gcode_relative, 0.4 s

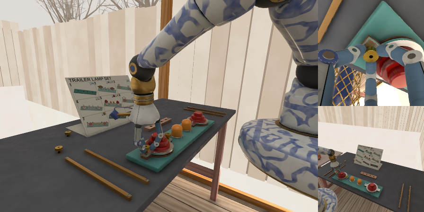R 477 228 61, 0 -10 -100, 15 -98 10, 18, tips 0 -17 146, 14 9 146, -15 9 147. Base. Camera 170 632 319, 53 -82 -23, -83 -55 3

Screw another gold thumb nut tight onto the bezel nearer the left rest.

G91 G1 X-0.1 Y-0.1 Z-0.5 A2.2 B-4.8 C-51.1 S3.8
